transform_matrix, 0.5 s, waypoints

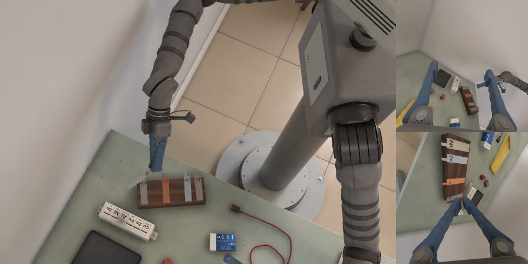R 537 207 936, 6 66 -75, -32 72 61, 4. L 383 567 1130, 93 -36 -7, -31 -86 40, 124. Camera 507 653 2315, -6 -37 -93, -100 2 6
right matrix: -0.944 -0.325 0.061 0.537 -0.206 0.722 0.661 0.207 -0.259 0.611 -0.748 0.936; gripper: 0.004
left matrix: 0.204 -0.308 0.929 0.383 0.347 -0.865 -0.363 0.567 0.915 0.396 -0.070 1.130; gripper: 0.124

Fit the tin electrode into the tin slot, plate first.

right matrix: -0.575 0.775 0.264 0.614 0.658 0.247 0.711 0.244 0.486 0.582 -0.652 0.966; gripper: 0.000
